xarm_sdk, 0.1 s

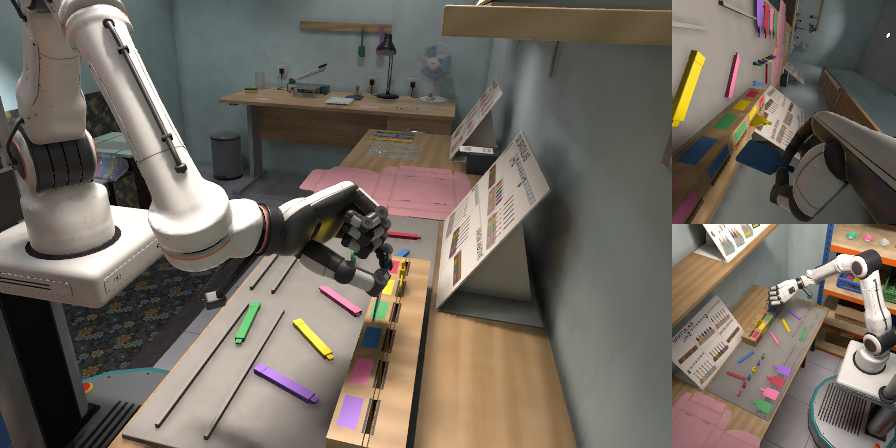R 709 -124 975, 89 8 -44, -2 99 14, 1, tips 26 50 154, 26 81 156, 9 64 89, -14 62 79, -31 59 72. Base. Camera 743 -712 1315, -18 89 -42, 98 21 3
arm.set_servo_cartesian([708.8, -123.6, 975.2, 163.0, 62.3, 166.0])
arm.set_gripper_position(8)
arm.move_thumb(25.9, 50.0, 153.5)
arm.move_index(25.7, 80.7, 156.3)
arm.move_middle(9.3, 64.4, 88.7)
arm.move_ring(-14.2, 61.8, 79.2)
arm.move_little(-31.4, 59.2, 71.8)
base.move(0.0, 0.0, 0.0)

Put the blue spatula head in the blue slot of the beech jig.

arm.set_servo_cartesian([723.2, -139.4, 969.7, 167.0, 67.5, 168.1])
arm.set_gripper_position(0)
arm.move_thumb(27.4, 65.1, 147.4)
arm.move_index(28.8, 64.8, 147.4)
arm.move_middle(9.3, 64.5, 88.7)
arm.move_ring(-14.4, 62.1, 79.0)
arm.move_little(-30.9, 59.2, 71.7)
base.move(0.0, 0.1, 0.0)
